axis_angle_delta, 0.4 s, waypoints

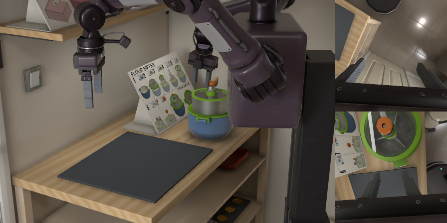R 222 -636 263, 7 -18 -98, -87 47 -15, 46. L 491 146 465, 0 0 -100, 0 100 0, 110. Base. Camera 198 1490 927, 7 -93 -35, -100 -7 0

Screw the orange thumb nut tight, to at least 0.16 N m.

right position: 1.3 2.9 0.0; rotation: -0.88 -0.47 -0.01 3.0
left position: 0.0 -0.1 0.0; rotation: 0.98 -0.03 -0.18 0.1
base: 0.0 0.0 0.0
